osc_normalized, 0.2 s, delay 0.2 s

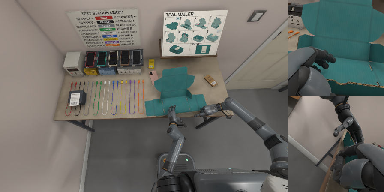R 504 -147 825, -1 37 -93, -8 93 37, 0, tips 35 78 95, 30 111 121, 6 40 64, -13 37 59. L 504 54 867, 37 -59 -72, -89 -46 -8, 96, tips 17 21 117, 30 -113 120, 6 -114 121, -19 -112 120. Base. Camera 191 300 1940, 41 2 -91, -2 -100 -3

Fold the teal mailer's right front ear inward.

[-0.017, -0.017, 0.010, 0.000, 0.000, 0.000, 1.00, 0.000, 0.000, 0.000, 0.000, 0.000, 0.000, 0.000, 0.000, 0.000, 0.000, 0.000, 0.000, -0.004, 0.021, 0.012, 0.072, -0.076, -0.125, -1.00, 0.000, -0.027, 0.018, -0.006, 0.046, 0.022, 0.000, 0.039, 0.016, 0.003, 0.070, 0.007, 0.000, 0.000, 0.000]
